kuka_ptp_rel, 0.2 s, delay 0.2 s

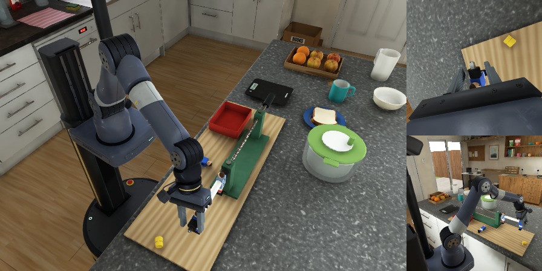R joints 16 43 69 -14 50 76, 623 -201 142, 25 -27 -93, -97 -13 -23, 48. Torso joints 580. Base. Camera 894 -537 899, -42 60 -69, 82 58 1

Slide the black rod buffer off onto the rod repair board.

PTP_REL {A1 -0.03, A2 -0.07, A3 0.06, A4 -0.01, A5 0.02, A6 0.03}
GRIP(5.2)
